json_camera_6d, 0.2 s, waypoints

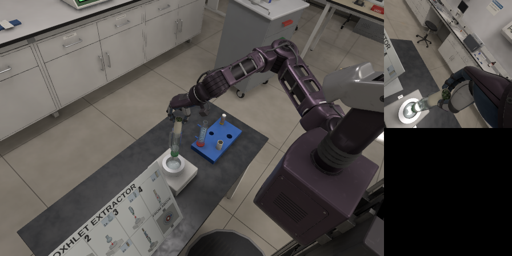R -49 -29 846, -12 65 75, -96 -27 9, 21, tips 13 19 105, 20 52 105, 6 53 105, -9 35 51, -18 34 45. Base. Camera 1709, 12 -65 -75
{"arm": {"position": [-0.049, -0.029, 0.846], "rotation": [-0.263, 0.709, -0.654, -0.958, -0.274, 0.089], "gripper": 0.021, "thumb": [0.013, 0.019, 0.105], "index": [0.020, 0.052, 0.105], "middle": [0.006, 0.053, 0.105], "ring": [-0.009, 0.035, 0.051], "little": [-0.018, 0.034, 0.045]}, "base": [0.000, 0.000, 0.000]}

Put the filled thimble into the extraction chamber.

{"arm": {"position": [-0.052, -0.015, 0.863], "rotation": [-0.263, 0.709, -0.655, -0.958, -0.274, 0.088], "gripper": 0.006, "thumb": [0.013, 0.025, 0.104], "index": [0.019, 0.050, 0.105], "middle": [0.005, 0.050, 0.104], "ring": [-0.009, 0.035, 0.051], "little": [-0.018, 0.034, 0.045]}, "base": [0.000, 0.000, 0.000]}
